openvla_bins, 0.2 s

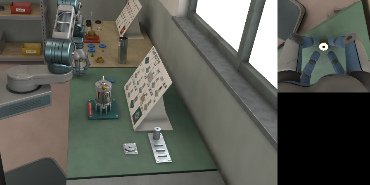R -364 -126 1926, -8 86 50, 91 -14 40, 38, tips 0 -29 157, 29 0 157, 0 28 158, -29 0 157. Base. Camera 919, 8 -86 -50

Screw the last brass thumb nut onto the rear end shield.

127 134 131 128 128 128 59 128 128 128 128 128 128 128 128 128 128 128 128 128 128 128
